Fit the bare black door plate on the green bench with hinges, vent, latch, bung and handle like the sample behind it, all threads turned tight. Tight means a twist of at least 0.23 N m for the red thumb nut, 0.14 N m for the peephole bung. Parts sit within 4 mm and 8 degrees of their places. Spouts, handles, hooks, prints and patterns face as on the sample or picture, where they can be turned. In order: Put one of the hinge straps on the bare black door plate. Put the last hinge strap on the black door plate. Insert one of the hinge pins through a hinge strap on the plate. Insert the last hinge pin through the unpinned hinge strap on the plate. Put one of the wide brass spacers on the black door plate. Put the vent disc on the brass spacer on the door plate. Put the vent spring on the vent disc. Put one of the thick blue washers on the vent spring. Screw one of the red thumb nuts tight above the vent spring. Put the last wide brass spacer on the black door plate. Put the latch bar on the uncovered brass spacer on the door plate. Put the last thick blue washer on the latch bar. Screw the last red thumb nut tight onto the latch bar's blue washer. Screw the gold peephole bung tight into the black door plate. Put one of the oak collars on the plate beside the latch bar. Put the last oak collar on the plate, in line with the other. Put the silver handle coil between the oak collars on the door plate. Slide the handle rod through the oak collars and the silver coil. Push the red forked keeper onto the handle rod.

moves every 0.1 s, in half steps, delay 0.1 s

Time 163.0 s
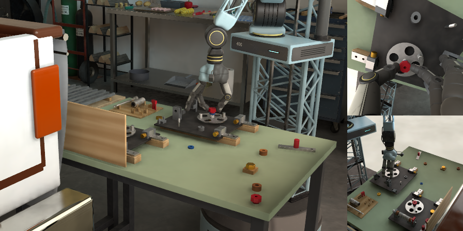C519 R542652719500600499404500527023t500475675i530595676m500522676r470595676e599482729

hold
hold
R500500500500516500500
R500500498500534500500
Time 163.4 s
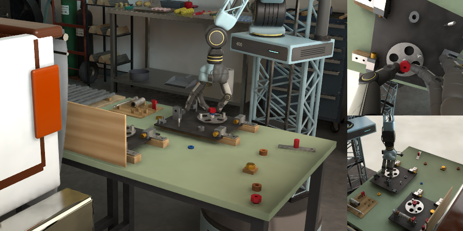C519 R542652719500600500405500532023t500476675i530595676m500522677r470595676e600482729

R500498498500548500500
R500500500500556500500
R500500500500552500500
R498498500500542498500e520514486
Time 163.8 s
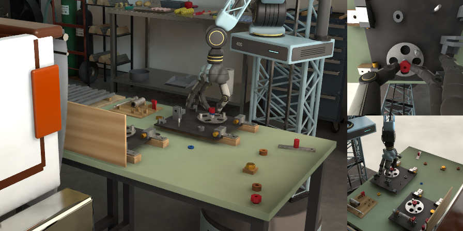C519 R542652719500600500423500564023t500476675i530595676m500522677r470595676e604484726

R498500500500524498500
hold
hold
R500500500500518500500
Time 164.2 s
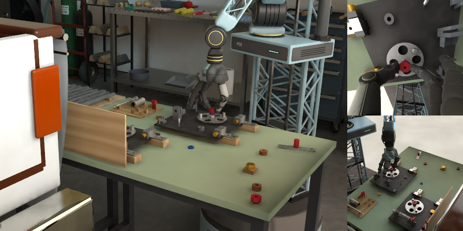C519 R542652719500600500430501571023t500476675i530595676m500522677r470595676e606486725

R500500500500536500500
R500500500500550500500
R500500498500558500500
R500500498500554500500
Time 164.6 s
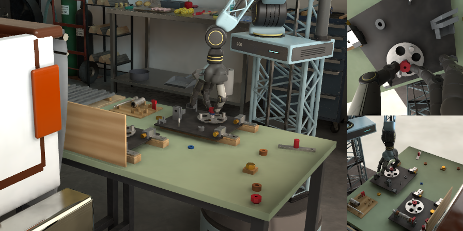C519 R542652718500600500457500590023t500476675i530595676m500522677r470595676e609488723

R500500500500542500500e520514486
R500500500500524500500
R498500500500510500500
hold
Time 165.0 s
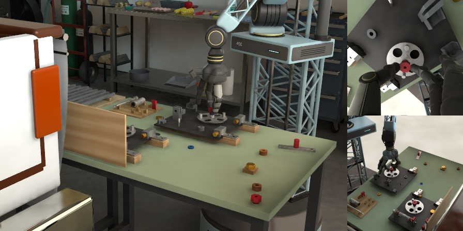C519 R542652718500600500474500597023t500476675i530595676m500522677r470595676e612490721

hold
Rt500511496m500483494
Rt500499500m500499500
Rm500501500
R500500500
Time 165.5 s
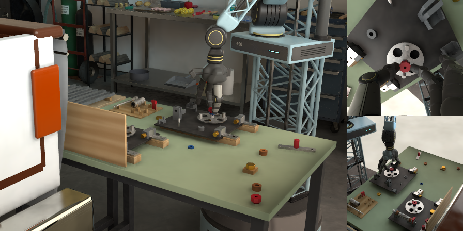C519 R542652718500600500475500597027t500474675i530595676m500524677r470595676e612490721

R500500500t500499500
Rm500501500
Rt500496500m500503500
Rt500495500m500504500
hold
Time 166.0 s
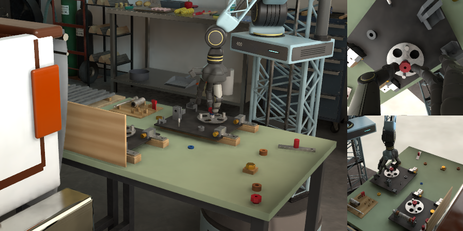C519 R542652718500600500476500597034t500470675i530595676m500527677r470595676e612490721

Ri500512494r500512494
R500496500i500517491m500502500r500518490
R500488500i500517490r500519489
R500480500i500514490m500501501r500515490
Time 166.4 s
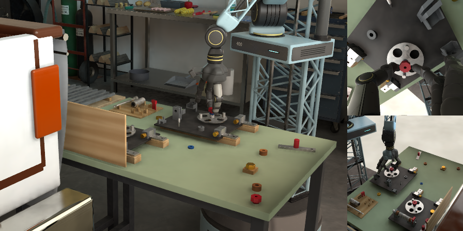C519 R542651718500600500476500597038t500468675i530607670m500529677r470611668e612489722

R500472502i500514490r500511491
R500472502i500511491
R500478502i500507494r500505496
R500486500i500503497r500509492
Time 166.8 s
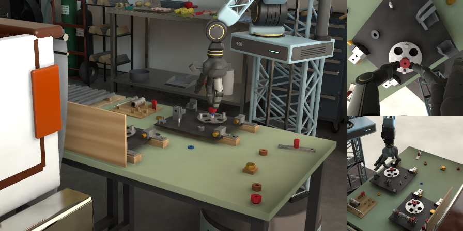C519 R542645719500600500476500597038t500468675i530621661m500530678r470618663e615485725

Ri500505496r500509492
Rr500505496
hold
Ri500501499
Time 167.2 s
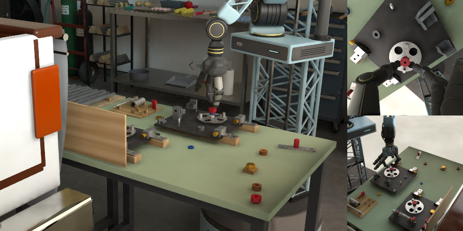C519 R542645718500600500476500597038t500468675i530625657m500530678r470625657e615485726

R500498500
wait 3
Rt500496502m500503501
Rt500483505m500518504
Rt500460506m500538505
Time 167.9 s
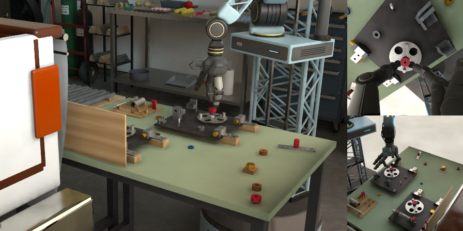C519 R542644718500600500476500597042t500466676i530625657m500531679r470625657e615485726

Rt500446500m500547501
Rt500452495m500544495
Rt500472494
Rt500487495m500513496
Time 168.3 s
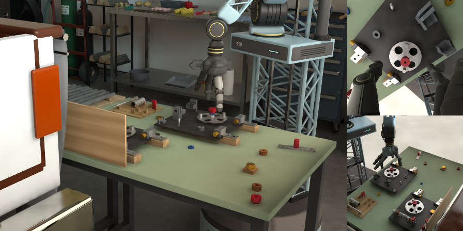C519 R542644718500600500476500597145t500415679i530625657m500583680r470625657e615485726

hold
Rt500498499
R496498502500496500500t500502499m500496500
R492496504500490500500t500506500m500493500
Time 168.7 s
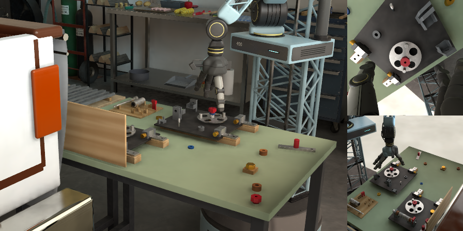C519 R542644718500600500475500597152t500408676i530625657m500590678r470625657e615485726

R484494506500484500500t500509500m500490500
R478492507500476500500t500510500m500490500
R476492509500472500500t500510500m500490500e478494505
R474492511500472500500t500508500m500490500
